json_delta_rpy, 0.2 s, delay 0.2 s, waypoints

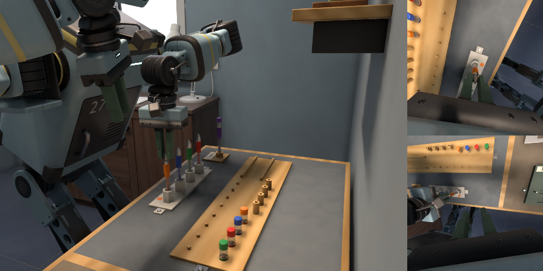R 357 -278 283, 0 25 -97, 24 -94 -24, 26. L 343 -101 132, 0 0 -100, -99 -10 0, 13. Base. Camera 742 -757 414, -39 87 -30, 92 40 -2

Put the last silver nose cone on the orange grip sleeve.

{"right": {"position": {"x": 0.1, "y": 0.0, "z": -1.1}, "rotation": {"roll": 0.1, "pitch": 0.3, "yaw": -0.2}}, "left": {"position": {"x": 0.0, "y": 0.0, "z": -9.3}, "grip": 0.00}, "base": {"forward": 0.2, "left": -0.2, "turn_left": 0.0}}
